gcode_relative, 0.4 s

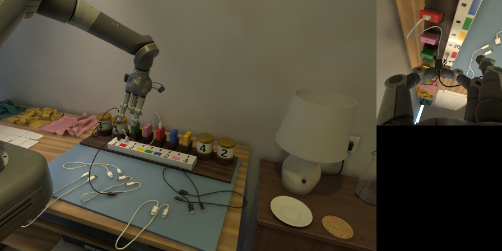R 733 113 226, 13 28 -95, -97 -15 -17, 9, tips 0 -18 158, 30 94 176, 0 14 162, -30 103 174. Base. Camera -74 -423 627, 84 30 -45, 35 -93 4

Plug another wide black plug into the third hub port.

G91 G1 X41.2 Y22.5 Z-57.5 A3.4 B5.2 C-6.6 S0.0
